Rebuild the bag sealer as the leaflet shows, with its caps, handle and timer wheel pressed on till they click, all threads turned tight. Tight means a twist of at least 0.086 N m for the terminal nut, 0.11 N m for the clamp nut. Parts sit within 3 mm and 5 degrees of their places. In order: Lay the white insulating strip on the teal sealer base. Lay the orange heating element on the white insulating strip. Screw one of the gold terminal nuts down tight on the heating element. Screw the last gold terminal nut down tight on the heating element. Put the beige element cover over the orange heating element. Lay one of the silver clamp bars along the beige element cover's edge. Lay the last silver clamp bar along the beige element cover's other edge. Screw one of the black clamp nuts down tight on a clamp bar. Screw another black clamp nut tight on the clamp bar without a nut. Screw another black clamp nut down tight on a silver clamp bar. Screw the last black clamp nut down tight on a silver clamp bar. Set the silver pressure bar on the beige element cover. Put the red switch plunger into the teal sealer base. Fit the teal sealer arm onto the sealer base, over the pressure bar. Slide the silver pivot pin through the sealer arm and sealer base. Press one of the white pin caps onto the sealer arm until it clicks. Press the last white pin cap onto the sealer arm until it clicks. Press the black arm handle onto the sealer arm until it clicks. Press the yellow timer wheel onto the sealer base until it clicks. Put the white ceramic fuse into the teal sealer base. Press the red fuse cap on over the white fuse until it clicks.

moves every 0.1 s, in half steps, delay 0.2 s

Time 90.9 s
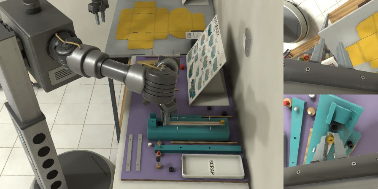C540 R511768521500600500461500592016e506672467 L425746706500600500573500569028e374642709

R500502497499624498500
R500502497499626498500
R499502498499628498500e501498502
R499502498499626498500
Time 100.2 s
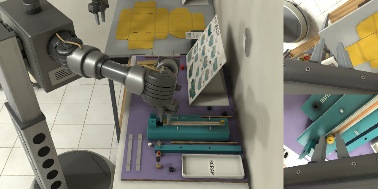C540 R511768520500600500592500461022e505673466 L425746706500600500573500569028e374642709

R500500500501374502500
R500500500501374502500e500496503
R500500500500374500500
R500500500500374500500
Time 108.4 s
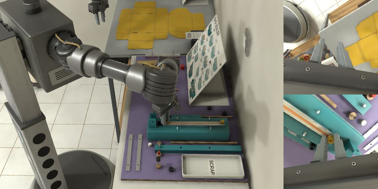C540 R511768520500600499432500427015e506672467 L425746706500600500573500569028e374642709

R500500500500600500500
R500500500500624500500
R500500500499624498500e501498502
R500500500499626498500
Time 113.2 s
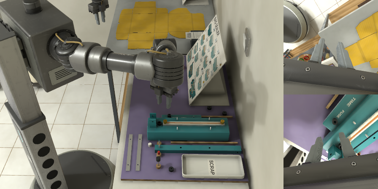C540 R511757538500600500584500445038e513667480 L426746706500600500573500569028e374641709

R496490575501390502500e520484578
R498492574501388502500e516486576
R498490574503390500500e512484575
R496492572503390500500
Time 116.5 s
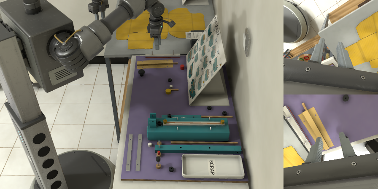C540 R507746635504600499480500402038e495648580 L425746706500600500573500569028e374642709

L494500502 B500500547
B500500545
B500500531
L503498497
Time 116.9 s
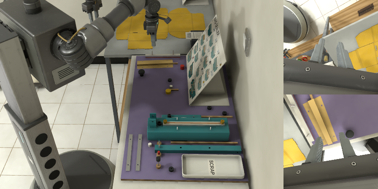C540 R500746646504600499489500401038e493648590 L413746709500600500567500575028e361642708

L509498495
R508502493 L509498495
hold
hold
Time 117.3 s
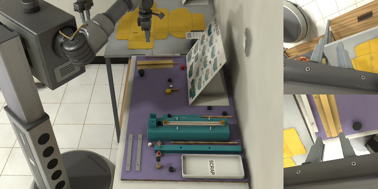C540 R495746654505600499494499400038e491648597 L404746712500600500562500578028e353642707

hold
hold
hold
R502514499
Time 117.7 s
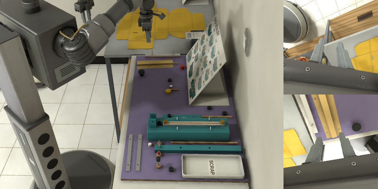C540 R495746653505600499494500400038e491648597 L404747712500600500562500578028e353642707

R500532500500498500500
R500562503500496500500
R501586504501496502500
R503602503501494502500
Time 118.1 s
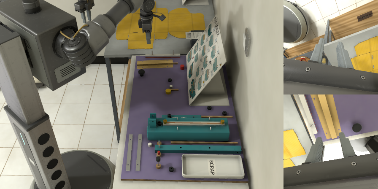C540 R495749653504600499495499400038e492650597 L405746711500600500562500578028e353642707

R504598502
R501574502502496499500
R500546500
R500520500
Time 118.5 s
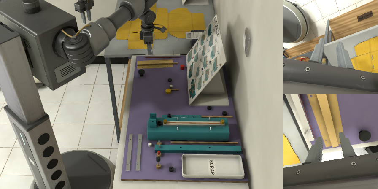C540 R496768654503600500498500400038e492664601 L405746711500600500562500578028e353642707

R500506500
hold
hold
hold
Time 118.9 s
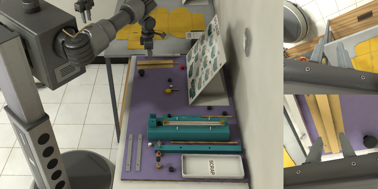C540 R496774654504600500499500400038e491669601 L405746711500600500562500578028e353642707

R498516501497498500500
R498532501494498500500
R497544500494498500500
R500544500496498501500
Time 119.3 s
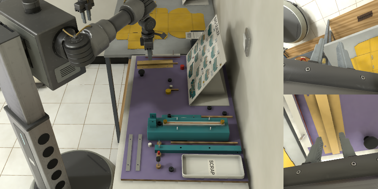C540 R496776654504600499500499400038e491669602 L405746711500600500562500578028e353642707

R500538500497498500500e490542506
R502524499e498534501
R502510499
R502502499
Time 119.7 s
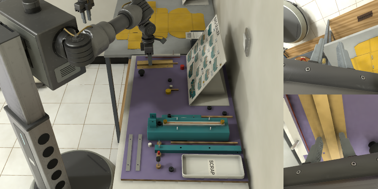C540 R495784654504600496501496400038e487678605 L405746712500600500562500578028e353642707

hold
R498500501500500500495
R500500500
R500500500500500500495
hold
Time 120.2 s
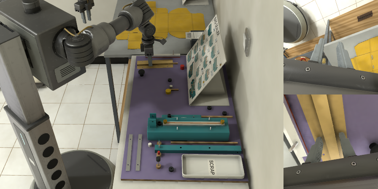C540 R496785654504600496501496400033e487680605 L405746711500600500562500578028e353642707

R500500500500500500495
hold
R499500498500500500495
hold
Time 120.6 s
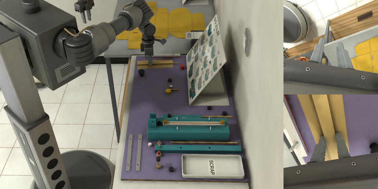C540 R496785654504600496501496400024e487680605 L405746711500600500562500578028e353642707

R500500500500500500495
hold
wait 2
R500482500
R503464497500506500500
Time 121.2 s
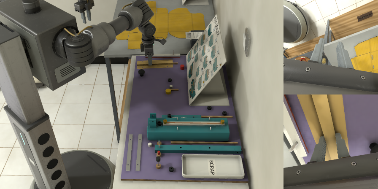C540 R496785654504600496501496400023e487680605 L405746711500600500562500578028e353642707

R514446488501532502500
R523442475501558502500
R533444468501576502500
R534454466501582502500
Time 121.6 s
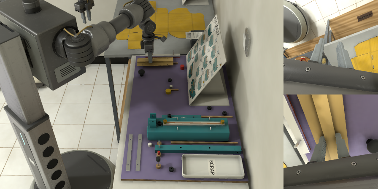C540 R496779653504600496492496400023e490675603 L405746712500600500562500578028e353642707

R535456467501584502500
R535456467501584502500
R535456467500582500500
R533456468502582499500
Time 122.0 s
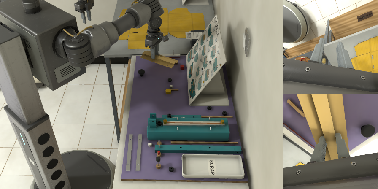C540 R503768647501600496440498420023e500670594 L405746711500600500562500578028e353642707

R533456468502584499500
R535456467503584500500e532476454
R535456467502584499500e526472459
R535456467502584499500e521464460
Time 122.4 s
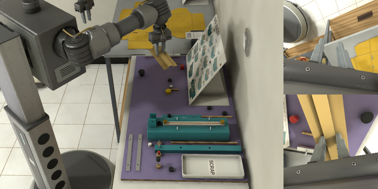C540 R510759640499600498405499468023e508667585 L405746711500600500562500578028e353642707

R535456467502584499500e518464463
R533458468500582500500e514460464
R530464474500568500500e509470474
R521472482499550498500
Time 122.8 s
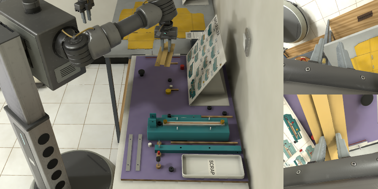C540 R518750633499600500404499527023e513661576 L405746711500600500562500578028e353642707

R512486490499528498500
hold
hold
hold
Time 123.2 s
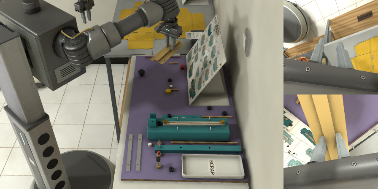C540 R523744629500600500421500561023e514656572 L405746711500600500562500578028e353642707

B500500497
B500500489
B500500476
R502500496 B500500463
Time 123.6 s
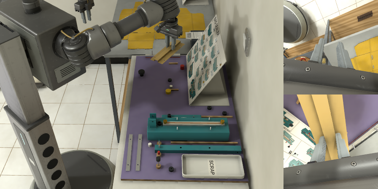C540 R523745629500600500421500561023e514656571 L405746711500600500563500578028e354642707

L505498496 B500500452
R503500495 L505498496 B500500442
B500500434
R500498497 L502500499 B500500427
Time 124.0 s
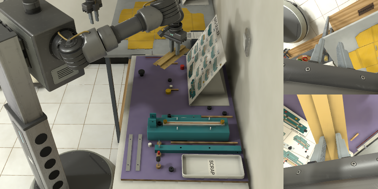C540 R528745614500600499427500568023e515656558 L419747708500600500570500572028e368642709

B500500423
R500500497 B500500420
B500500419
B500500421
